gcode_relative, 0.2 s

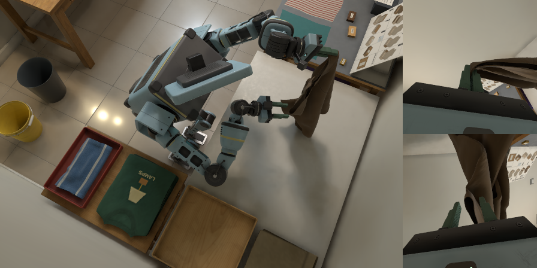R 555 63 281, 86 46 -20, -47 88 -1, 43. L 618 166 610, 88 43 -23, -22 -6 -97, 3. Base. Camera 556 -629 1543, -21 31 -93, 88 47 -4

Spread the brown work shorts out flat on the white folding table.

T1 G91 G1 X13.1 Y6.8 Z-3.1
T2 G91 G1 X0.0 Y0.0 Z0.0 A0.0 B0.0 C0.0 S0.0
